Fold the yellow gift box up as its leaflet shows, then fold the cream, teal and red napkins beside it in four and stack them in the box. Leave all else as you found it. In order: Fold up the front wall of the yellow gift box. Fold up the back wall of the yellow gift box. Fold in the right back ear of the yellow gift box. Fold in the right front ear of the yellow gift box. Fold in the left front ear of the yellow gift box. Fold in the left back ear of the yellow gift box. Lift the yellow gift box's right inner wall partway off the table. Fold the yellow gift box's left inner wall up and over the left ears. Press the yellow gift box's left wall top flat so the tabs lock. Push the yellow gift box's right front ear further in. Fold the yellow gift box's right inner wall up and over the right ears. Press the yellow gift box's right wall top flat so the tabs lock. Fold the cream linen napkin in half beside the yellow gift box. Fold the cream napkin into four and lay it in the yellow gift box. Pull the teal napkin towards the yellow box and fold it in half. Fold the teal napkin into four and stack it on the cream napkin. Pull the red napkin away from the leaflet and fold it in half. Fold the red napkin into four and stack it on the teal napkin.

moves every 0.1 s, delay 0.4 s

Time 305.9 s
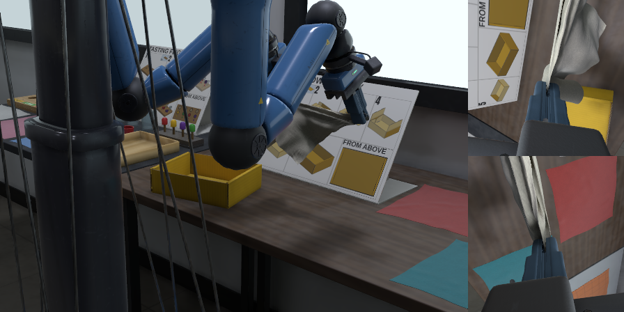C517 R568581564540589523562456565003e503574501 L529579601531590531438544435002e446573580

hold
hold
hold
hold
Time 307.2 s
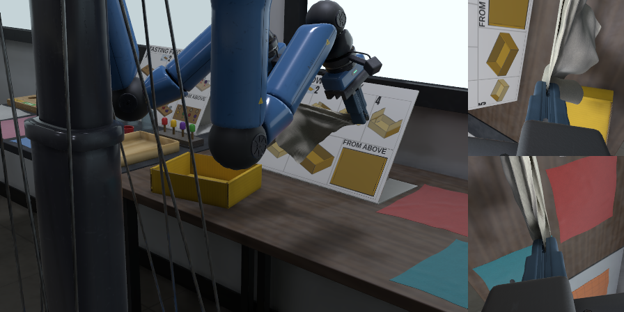C517 R568581564540589523562456565003e503574501 L529579601531590531438544435002e446573580

hold
hold
hold
hold
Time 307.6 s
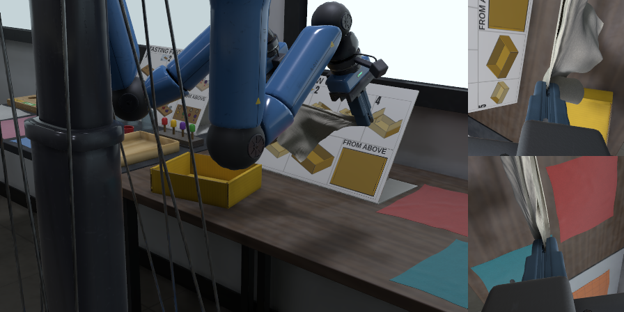C517 R570581562539589524561456566003e502574501 L530579601532590530438544435002e446573580

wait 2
R502497501499502498500 L499505503500495497500
R500493507500502499500 L503509503498492493500
R498491511501502499500 L505511502497492491500
R496491513502501499500 L507511500497492490500
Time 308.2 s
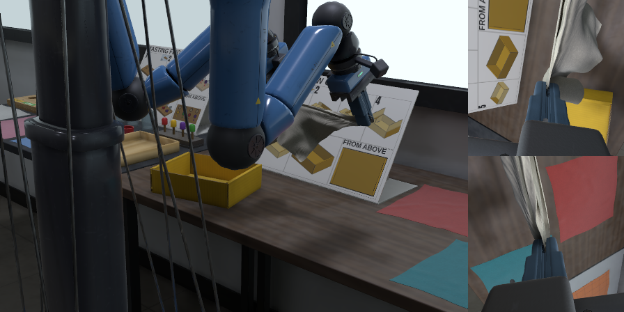C517 R570581562539589524561456566003e502574501 L530579601532590530438544435002e446573580

R495490514 L508510499497492490500
R495490513502500500500 L508510499497493490500
R495491513502501501500 L509510498497493490500
R494491514503500501500 L509510498496493490500
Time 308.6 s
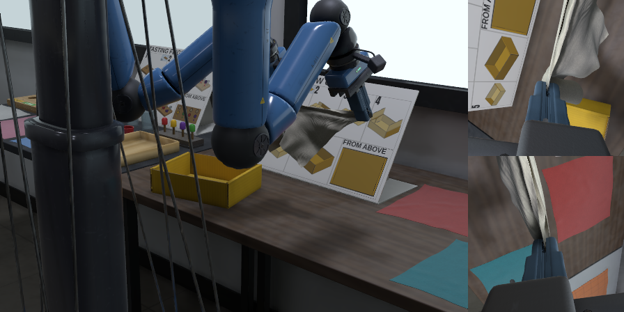C517 R570579565540589524562455564003e504574503 L532582601538588530448547429002e442573580

R494491513 L509510499496493490500
R495491513502500500500 L508509499497492490500
R495491513502501500500 L508509499497492490500
R494490513503500500500 L508510499497493490500
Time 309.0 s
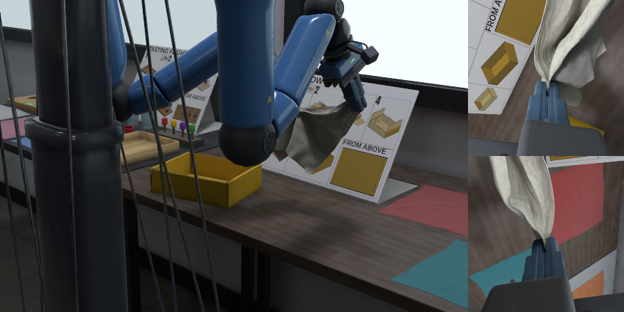C517 R568575571540588526563453562003e508574507 L536587600547583531464550421002e437574580

R494490514503500500500 L508510499497493490500
R495491514 L508509499496493490500
R495491513502500500500 L509509499496493490500
R495491513 L509510499497493490500
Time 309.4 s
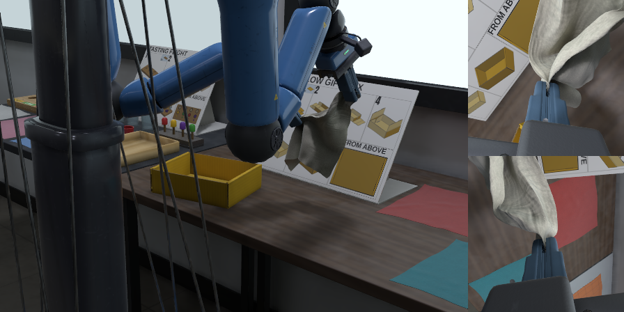C517 R565571577540587529563451561003e511574511 L540591600555577533481550415002e432574579

R495491513502500500500 L508510499497493490500
R495491513503500500500 L507509499496493490500
R495491513503500500500 L507509499496492490500
R495492512503500500500 L507508499497493490520
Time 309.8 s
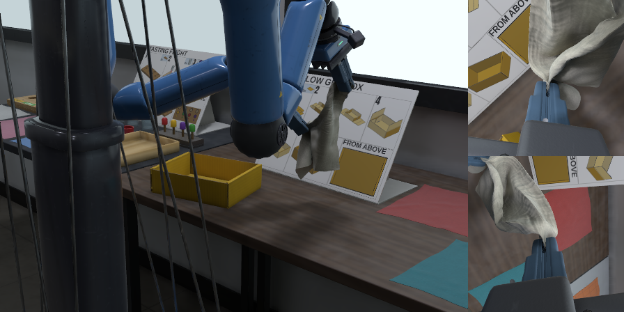C517 R563567583540586532563449559003e513574516 L543596600563570535498546411002e429574579

R497495508 L505505499498496494500
hold
hold
hold
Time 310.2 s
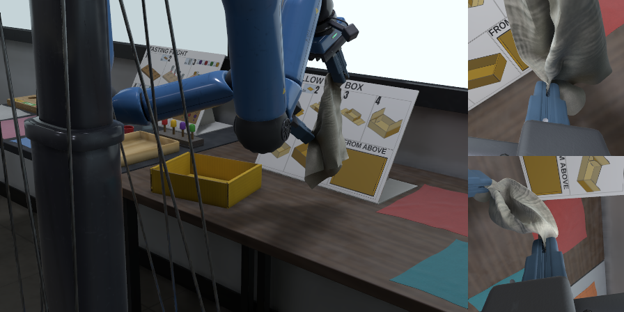C517 R561563589540585535563447557003e514573521 L547600599568562539515541410002e427574579

hold
L499499500500500500510
L495495499
L490491497
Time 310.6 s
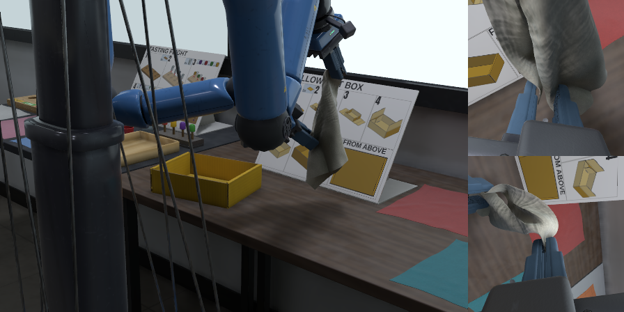C517 R560562591540584536563446556003e515573523 L548601599570559540520538410022e427574579

L484487494
L481484493
L488489495
L497496498501500500503
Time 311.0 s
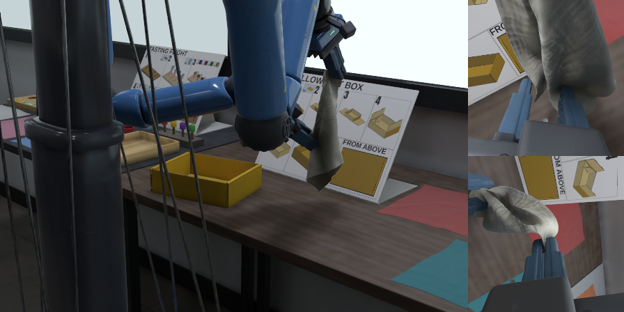C517 R560562591540584536563446556003e515573523 L548601599570559540520538410032e427574580

hold
hold
hold
L499500500
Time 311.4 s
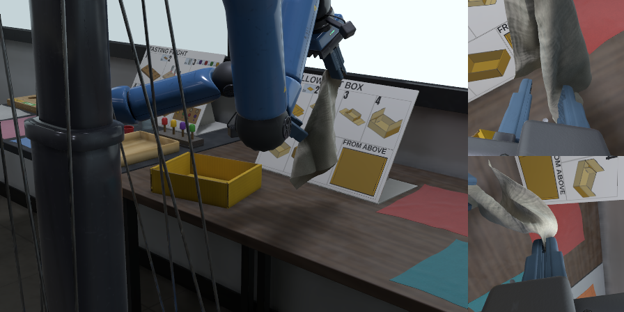C517 R560562591540584536563446556003e515573523 L541595596570559540520538410032e421574580

hold
hold
hold
hold
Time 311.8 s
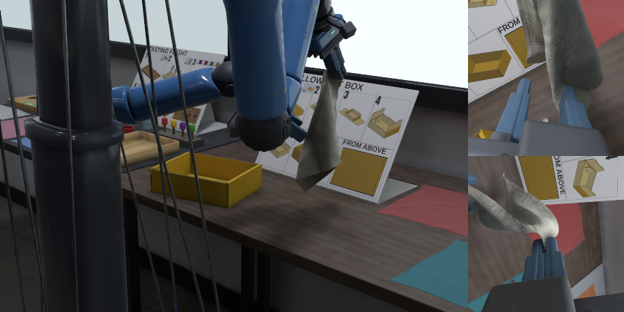C517 R560562591540584536563446556003e515573523 L541595596570558541520539410035e421574580

hold
hold
hold
hold
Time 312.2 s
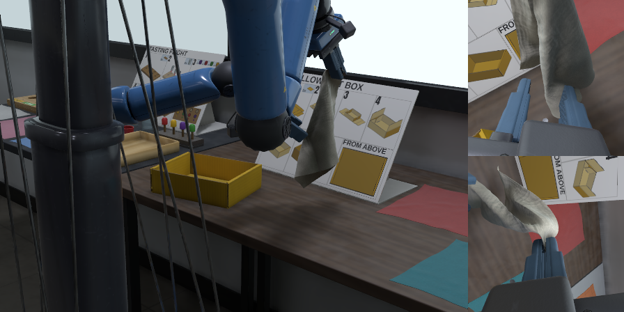C517 R560562591540584536563446556003e515573523 L541595596570558541520539410035e421574580

hold
hold
hold
hold
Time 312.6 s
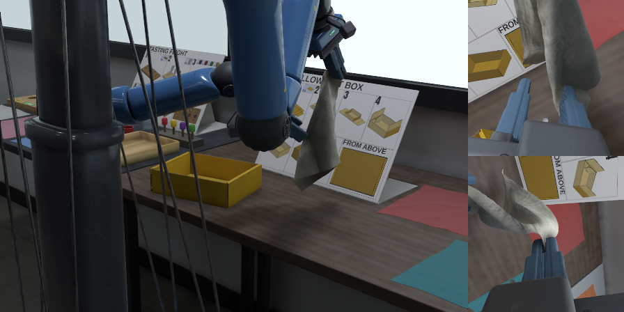C517 R560562591540584536563446556003e515573523 L541595596570558541520539410035e421574580

hold
hold
hold
hold
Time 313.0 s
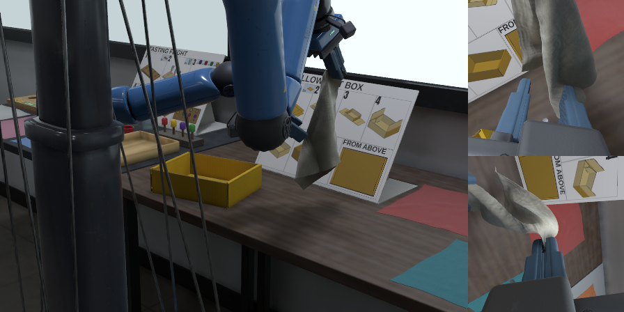C517 R560562591540584536563446556003e515573523 L541595596570558541520539410035e421574580

hold
hold
hold
hold
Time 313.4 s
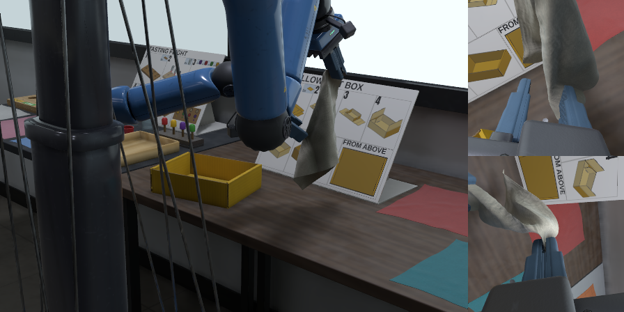C517 R560562591540584536563446556003e515573523 L541595596570558541520539410035e421574580

hold
hold
hold
hold
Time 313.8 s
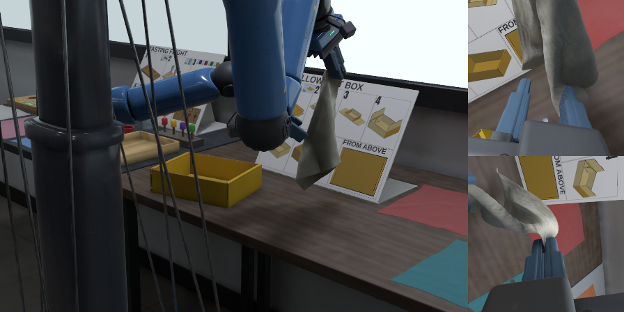C517 R560562591540584536563446556003e515573523 L541595596570558541520539410035e421574580

hold
hold
hold
hold
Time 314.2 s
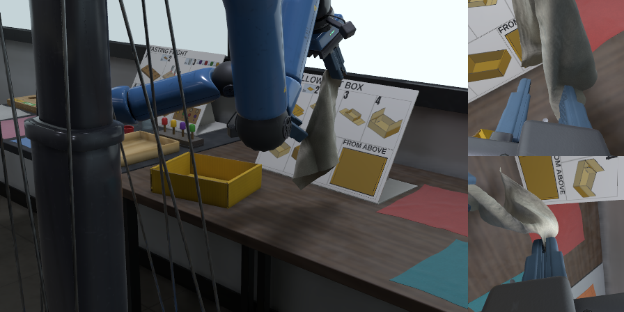C517 R560562591540584536563446556003e515573523 L541595596570558541520539410035e421574580

hold
hold
hold
hold
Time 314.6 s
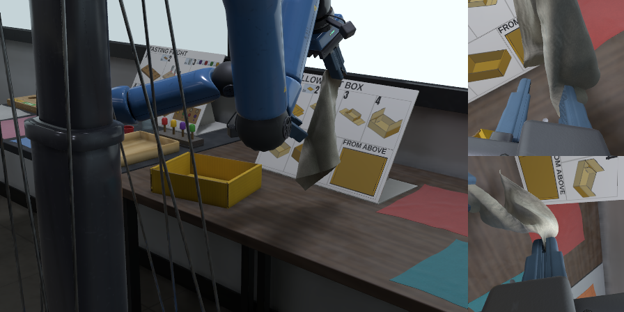C517 R560562591540584536563446556003e515573523 L541595596570558541520539410035e421574580

hold
hold
hold
hold
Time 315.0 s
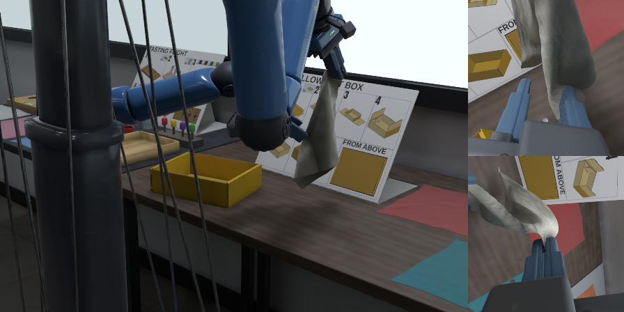C517 R560562591540584536563446556003e515573523 L541595596570558541520539410035e421574580

hold
hold
hold
hold
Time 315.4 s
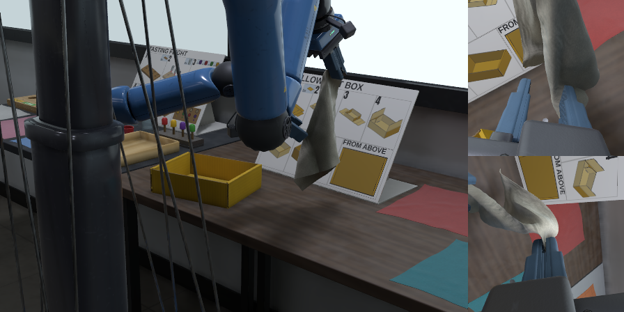C517 R560562591540584536563446556003e515573523 L541595596570558541520539410035e421574580

hold
hold
hold
hold
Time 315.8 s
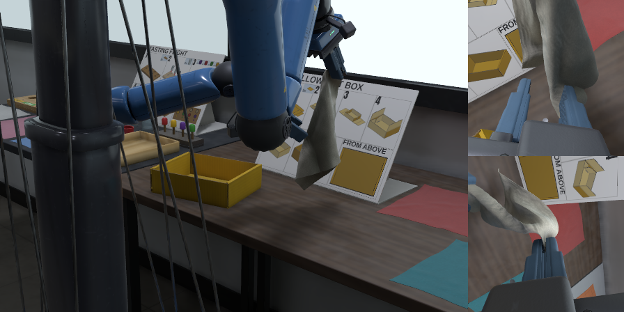C517 R560562591540584536563446556003e515573523 L541595596570558541520539410035e421574580

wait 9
L497500504499507501500
L493500508498515501500
L492499510498518500500
L492498510498518501500
L494498511499518501500
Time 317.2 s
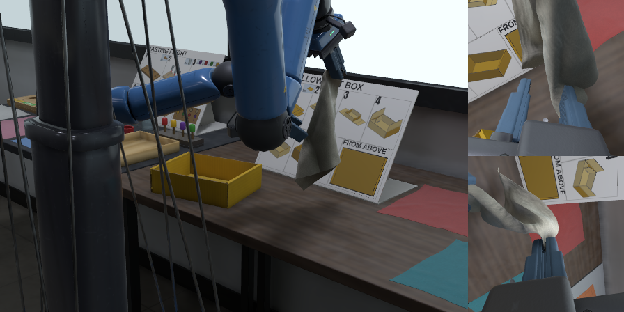C517 R560562591540584536563446556003e515573523 L541595596570558541520539410035e421574580

L496498511499518501500
L498499510498517501500
L500499511498517500500
L501499511499518500500
